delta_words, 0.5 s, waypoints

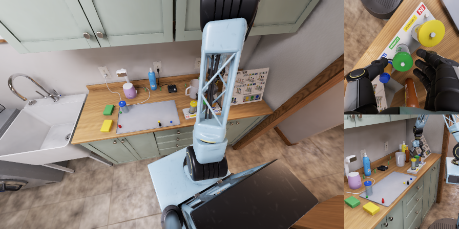R 269 682 628, 0 100 0, -78 0 63, 71, tips 0 -48 175, 30 46 178, 0 47 178, -30 46 178. Camera 1733, 0 81 58, 100 0 0

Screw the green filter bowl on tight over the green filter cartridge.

R right 1 down 1 away 3 ccw 53 open 1t500500500i500500500m500500500r500500500
